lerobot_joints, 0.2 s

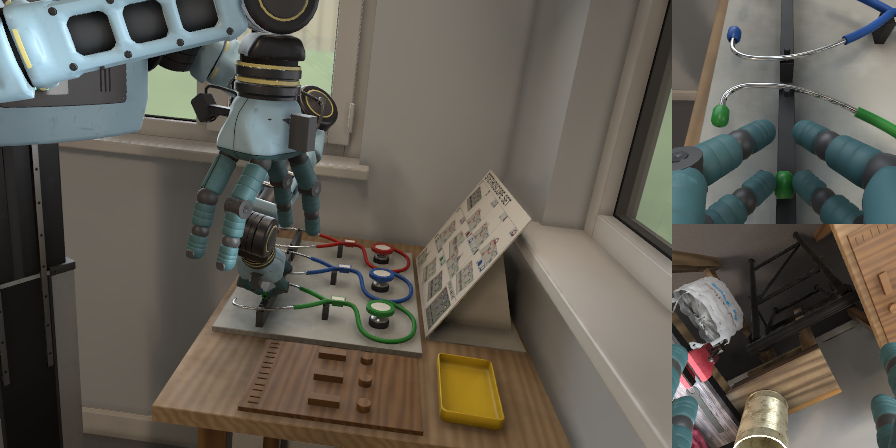R joints 81 17 -67 75 -104 107 144, 535 -69 334, 0 0 -100, 0 100 0, 112, tips 19 -66 131, 19 66 131, -19 66 131, -19 -66 131. L joints 55 48 -105 110 -121 107 103, 248 311 64, -33 63 -71, 88 47 0, 9, tips 18 13 131, 19 -13 131, -19 -13 131, -19 14 132. Torso joints 845. Base. Camera 868 -474 522, -49 81 -31, 83 54 9
{"right_j1.pos": 81.3, "right_j2.pos": 16.7, "right_j3.pos": -66.8, "right_j4.pos": 74.8, "right_j5.pos": -104.1, "right_j6.pos": 107.4, "right_j7.pos": 144.1, "right_grip.pos": 100, "right_thumb_x.pos": 18.6, "right_thumb_y.pos": -65.8, "right_thumb_z.pos": 131.2, "right_index_x.pos": 18.6, "right_index_y.pos": 65.7, "right_index_z.pos": 131.2, "right_middle_x.pos": -18.6, "right_middle_y.pos": 65.7, "right_middle_z.pos": 131.2, "right_ring_x.pos": -18.6, "right_ring_y.pos": -65.7, "right_ring_z.pos": 131.2, "left_j1.pos": 54.8, "left_j2.pos": 47.6, "left_j3.pos": -105.4, "left_j4.pos": 109.7, "left_j5.pos": -120.5, "left_j6.pos": 106.6, "left_j7.pos": 102.9, "left_grip.pos": 8, "left_thumb_x.pos": 18.3, "left_thumb_y.pos": 12.6, "left_thumb_z.pos": 130.9, "left_index_x.pos": 18.6, "left_index_y.pos": -12.8, "left_index_z.pos": 130.8, "left_middle_x.pos": -18.6, "left_middle_y.pos": -12.8, "left_middle_z.pos": 131.0, "left_ring_x.pos": -18.6, "left_ring_y.pos": 13.5, "left_ring_z.pos": 131.7, "t1.pos": 845.0, "forward.pos": 0.0, "left.pos": 0.0, "turn_left.pos": 0.0}

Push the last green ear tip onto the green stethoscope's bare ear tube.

{"right_j1.pos": 81.3, "right_j2.pos": 16.7, "right_j3.pos": -66.8, "right_j4.pos": 74.7, "right_j5.pos": -104.1, "right_j6.pos": 107.4, "right_j7.pos": 144.1, "right_grip.pos": 100, "right_thumb_x.pos": 18.6, "right_thumb_y.pos": -65.8, "right_thumb_z.pos": 131.2, "right_index_x.pos": 18.6, "right_index_y.pos": 65.7, "right_index_z.pos": 131.2, "right_middle_x.pos": -18.6, "right_middle_y.pos": 65.7, "right_middle_z.pos": 131.2, "right_ring_x.pos": -18.6, "right_ring_y.pos": -65.7, "right_ring_z.pos": 131.2, "left_j1.pos": 54.7, "left_j2.pos": 47.4, "left_j3.pos": -105.6, "left_j4.pos": 108.9, "left_j5.pos": -120.8, "left_j6.pos": 106.1, "left_j7.pos": 102.6, "left_grip.pos": 8, "left_thumb_x.pos": 18.3, "left_thumb_y.pos": 12.5, "left_thumb_z.pos": 130.8, "left_index_x.pos": 18.6, "left_index_y.pos": -13.1, "left_index_z.pos": 130.9, "left_middle_x.pos": -18.6, "left_middle_y.pos": -12.4, "left_middle_z.pos": 130.7, "left_ring_x.pos": -18.6, "left_ring_y.pos": 12.8, "left_ring_z.pos": 131.6, "t1.pos": 845.0, "forward.pos": 0.0, "left.pos": 0.1, "turn_left.pos": 0.0}
